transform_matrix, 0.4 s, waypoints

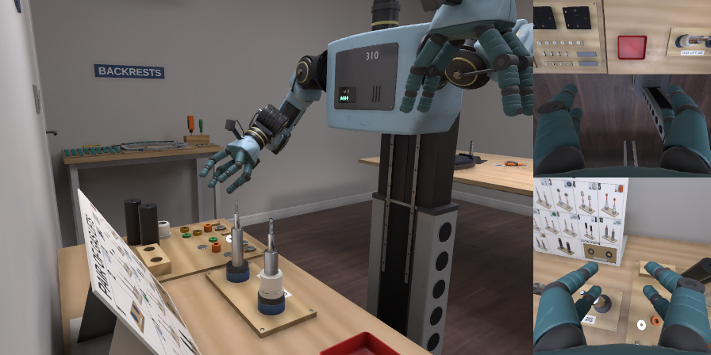R 437 -136 231, 78 15 -61, 18 -98 0, 60, tips 19 -38 131, 19 38 131, -19 38 131, -19 -38 131. L 321 371 412, 0 0 -100, 0 -100 0, 112, tips 19 66 131, 19 -66 131, -19 -66 131, -19 66 131. Base. Camera 758 632 416, -50 -84 -21, -86 51 0
right matrix: 0.595 0.185 0.782 0.437 0.110 -0.983 0.148 -0.136 0.796 -0.002 -0.606 0.231; gripper: 0.060; thumb: 0.019 -0.038 0.131; index: 0.019 0.038 0.131; middle: -0.019 0.038 0.131; ring: -0.019 -0.038 0.131
left matrix: 1.000 -0.001 -0.002 0.321 -0.001 -1.000 -0.002 0.371 -0.002 0.002 -1.000 0.412; gripper: 0.112; thumb: 0.019 0.066 0.131; index: 0.019 -0.066 0.131; middle: -0.019 -0.066 0.131; ring: -0.019 0.066 0.131
base: 0.000 0.000 0.000

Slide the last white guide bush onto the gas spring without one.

right matrix: 0.594 0.181 0.784 0.473 0.112 -0.983 0.142 -0.289 0.797 0.004 -0.604 0.181; middle: -0.019 0.039 0.131
left matrix: 1.000 -0.001 -0.002 0.321 -0.001 -1.000 -0.001 0.371 -0.002 0.001 -1.000 0.412
